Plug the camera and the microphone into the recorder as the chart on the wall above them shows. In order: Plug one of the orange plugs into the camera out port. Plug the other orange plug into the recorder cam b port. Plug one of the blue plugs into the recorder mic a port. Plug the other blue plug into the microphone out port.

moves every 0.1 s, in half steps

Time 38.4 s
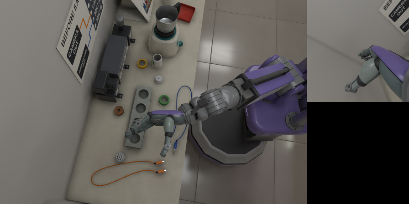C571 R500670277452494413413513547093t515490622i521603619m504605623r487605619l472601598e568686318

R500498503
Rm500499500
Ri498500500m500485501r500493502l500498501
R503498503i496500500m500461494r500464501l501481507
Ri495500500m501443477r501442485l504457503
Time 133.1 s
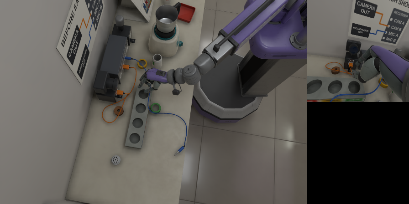C571 R496757352449581471418464545005t515530622i515565623m507536586r492532578l482532570e564724374

R520488474510464504500
R521488473511464506500
R522490472513464504500
R522490472513464504500
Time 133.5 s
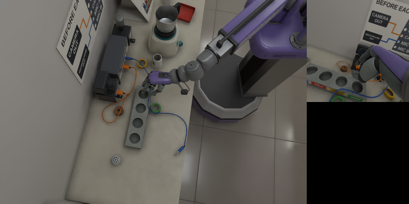C571 R500755346454582466411459520005t515530622i515565623m507536586r492532578l482532570e567723377

R524492470513464504500
R524494470514466506500
R525496466517466506500
R524496467516468504500
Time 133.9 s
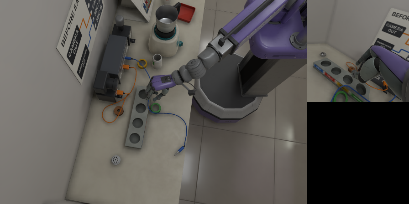C571 R505754339460585465411455493005t515530622i515565623m507536586r492532578l482532570e568722378

R515496482508480503500
R507498496
R501500501500498500500
hold
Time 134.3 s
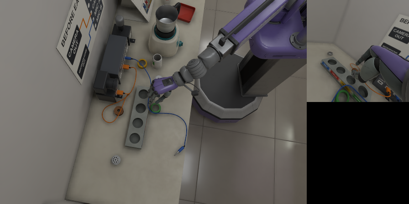C571 R507754336462586465413454483005t515530622i515565623m507536586r492532578l482532570e568721378

hold
R510498487506488503500
R522498472513474507500
R527498465518468510500
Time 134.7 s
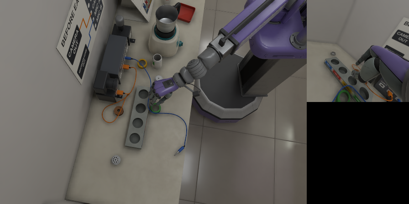C571 R509755333463586466416453473005t515530622i515565623m507536586r492532578l482532570e569721378

R525500463518468510500
R525502463518468510500
R527504462518468510500
R527506465517468511500
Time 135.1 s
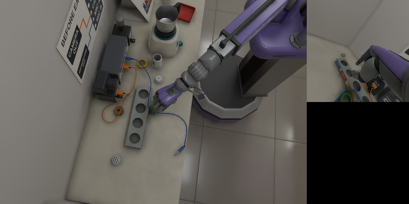C571 R514755325464588470428453449005t515530622i515565623m507536586r492532578l482532570e569721375

R527510465517468511500
R527514467517468511500
R528514469517466511500
R528516469517466511500
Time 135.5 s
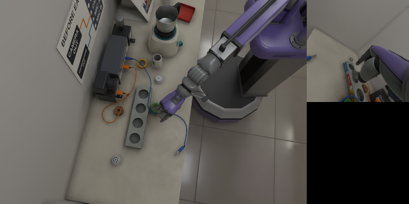C571 R520758318463589473446456428005t515530622i515565623m507536586r492532578l482532570e568722371

R528516469517466511500
R528518469516468510500
R527518470516466510500
R527518470513466510500
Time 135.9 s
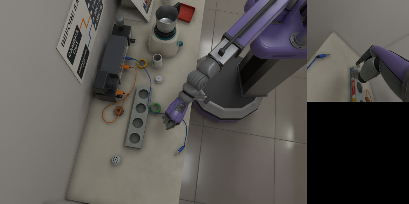C571 R525762311462589475468462413005t515530622i515565623m507536586r492532578l482532570e568723367

R527518470513466510500
R527518470513464510500
R524518470513464510500
R522518472513464507500
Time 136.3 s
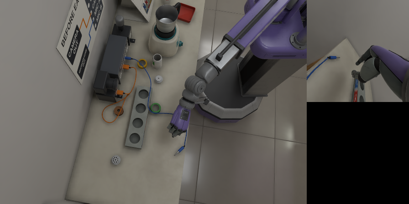C571 R530766305461589474490468406005t515530622i515565623m507536586r492532578l482532570e565725363

R521518473513464507500
R520518474511464506500
R520520474511464506500
R520520477513466504500
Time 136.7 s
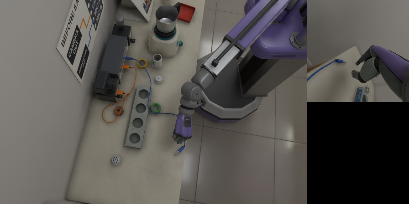C571 R535771298464589472520478404005t515530622i515565623m507536586r492532578l482532570e561726357

R518520479513466504500
R517518480514464503500
R515518479514464503500
R515518479514466503500
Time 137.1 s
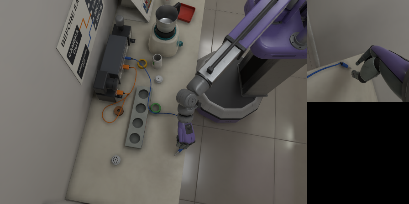C571 R538775294468591473544488411005t515530622i515565623m507536586r492532578l482532570e556727349

R517518480514466503500
R515516482514470503500
R513514484513474501500
R511508489510480501500
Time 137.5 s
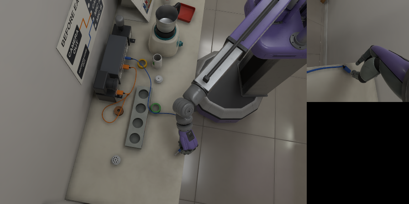C571 R542779289472593475562498422005t515530622i515565623m507536586r492532578l482532570e552728340

R507504493506486500500
hold
R500498500500498500500
R501498501
hold
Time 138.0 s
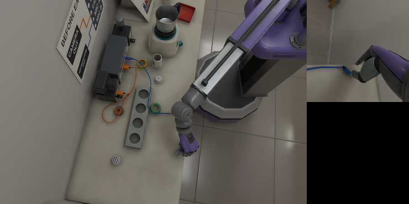C571 R542780288473593476567500426005t515530622i515565623m507536586r492532578l482532570e551728338

hold
hold
R497512511500502500500
R493528518
R494532517
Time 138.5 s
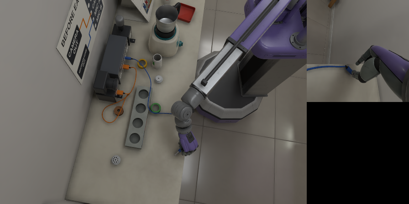C571 R542783290473593476567500425005t515530622i515565623m507536586r492532578l482532570e551730339

R497526508
R499522504
R500520503
hold
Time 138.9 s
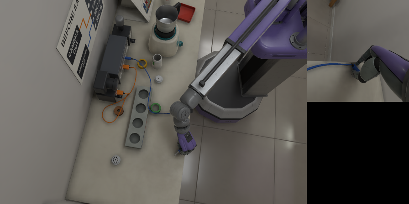C571 R541788291473593476567500425005t515530622i515565623m507536586r492532578l482532570e550735340

R501504501
hold
Rt501503500i500497499
Rt501505500i501495499
Ri500499500
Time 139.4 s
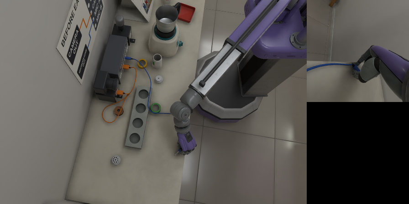C571 R541788291473593476566500425001t514532622i516561622m507536586r492532578l482532570e550735340

Rt501505500i499503501
Rt502505500i500502501
Rt502506500i501498500
Rt502506499i501496499
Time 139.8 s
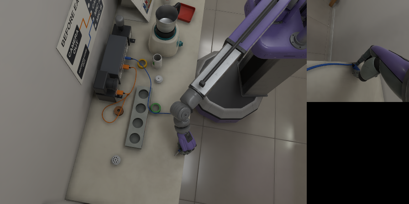C571 R541788291473593476566501425000t513534623i516562622m507536586r492532578l482532570e550735340

Rt502507499i500495499
Rt502503499i499501500
Rt503508497i500496499m500500499r500499498
Rt504514494i502489497m500499496r500499496l501499496
